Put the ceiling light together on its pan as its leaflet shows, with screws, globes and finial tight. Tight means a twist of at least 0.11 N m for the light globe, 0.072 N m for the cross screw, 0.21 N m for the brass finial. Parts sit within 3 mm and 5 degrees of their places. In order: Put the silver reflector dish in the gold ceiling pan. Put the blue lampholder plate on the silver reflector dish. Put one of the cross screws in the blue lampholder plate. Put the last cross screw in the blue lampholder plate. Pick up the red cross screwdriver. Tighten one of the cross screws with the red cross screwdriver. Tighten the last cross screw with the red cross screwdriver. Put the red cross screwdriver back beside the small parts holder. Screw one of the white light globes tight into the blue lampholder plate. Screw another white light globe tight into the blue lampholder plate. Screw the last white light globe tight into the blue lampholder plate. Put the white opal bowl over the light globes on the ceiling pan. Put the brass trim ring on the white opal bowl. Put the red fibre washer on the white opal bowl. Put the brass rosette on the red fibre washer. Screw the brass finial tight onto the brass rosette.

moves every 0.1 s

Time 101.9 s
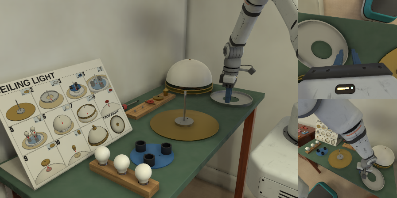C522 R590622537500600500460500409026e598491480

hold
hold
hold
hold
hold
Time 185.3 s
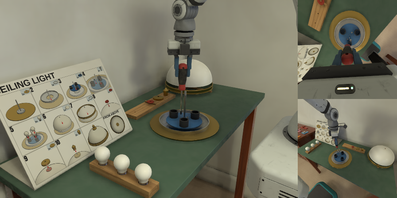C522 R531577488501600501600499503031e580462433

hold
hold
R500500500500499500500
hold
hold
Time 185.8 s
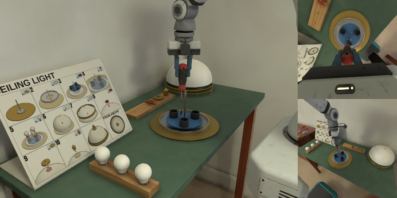C522 R532577488501600501600499503031e580462433

R500499500
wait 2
R500506500
R500512500
R500514500
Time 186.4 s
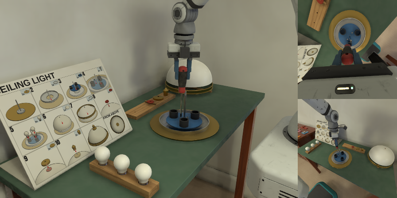C522 R531581488501600501600499503031e579462434

R501512500
R501509500
R500507500500504501500
R500505500500524501500
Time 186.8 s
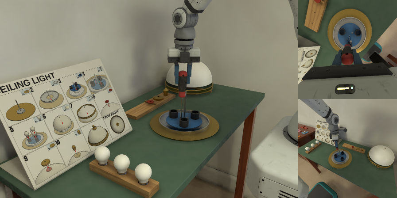C522 R532584488500600500600500497031e578464436

R500503500500545500500
R500504500499556500500
R500504500499558500500
R501504499500558500500
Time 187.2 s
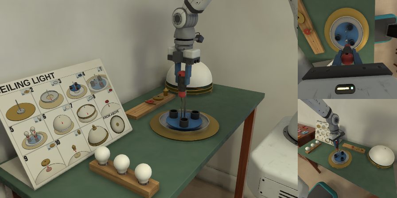C522 R532584488501600500567499425031e577464436

R501504499500558500500
R500504500499558501500
R500504500499558501500
R500504499499558500500
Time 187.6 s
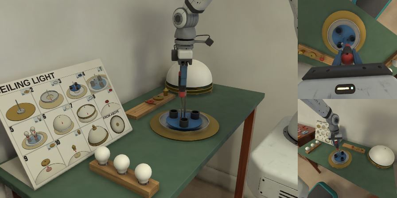C522 R532584488500600499498499400031e578464436

R500504499500558500500
R500503499500558501500
R500503499499558501500
R499503500499558501500
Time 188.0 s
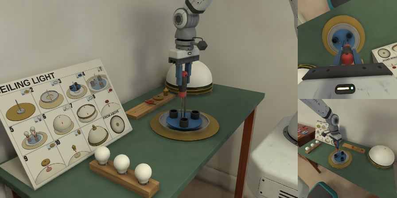C522 R532584488500600500417500445031e578464436

R499503500499558500500
R499503500499558501500
R499503499500557501500
R499503499500557501500
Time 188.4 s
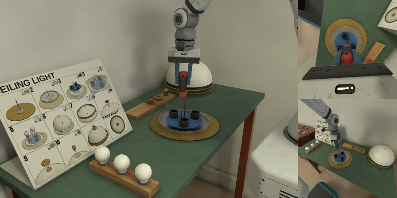C522 R532584487500600500401500516031e578464436

R499503500500558501500
R499503501499558501500
R499503501499558501500
R499503500500558501500
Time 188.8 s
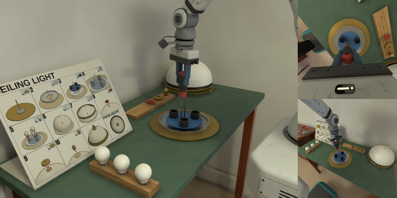C522 R532585488499600500457500590031e578464436

R499503500500558500500
R499503501500558501500
R499502501500554501500
R500497500500534501500
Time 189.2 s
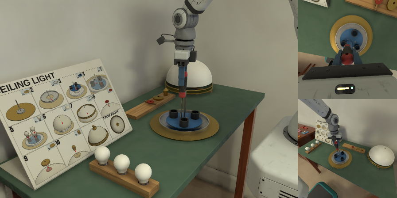C522 R532585488500600500528500596031e578464436

R499493500500509500500
R500493500500480500500
R500496500500458500500
R500499500500449500500
